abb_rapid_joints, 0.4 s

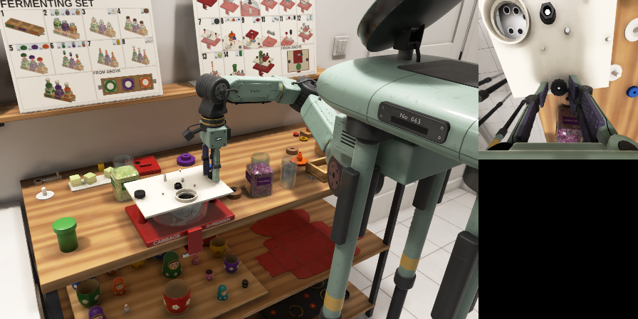R joints 23 105 -70 120 -67 100 19, 520 248 116, 0 0 -100, 99 -14 0, 36. Torso joints 617. Base. Camera -340 696 632, 76 -47 -44, -52 -86 3
MoveAbsJ [22.9,104.6,-69.8,119.6,-67.0,99.7,19.0], vmax, fine, tool0;
g_MoveTo 36.1;
Set_torso [617.5];
Set_base [0.0,0.0,0.0];

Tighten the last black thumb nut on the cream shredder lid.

MoveAbsJ [22.6,103.9,-69.4,119.5,-67.4,100.4,-32.7], vmax, fine, tool0;
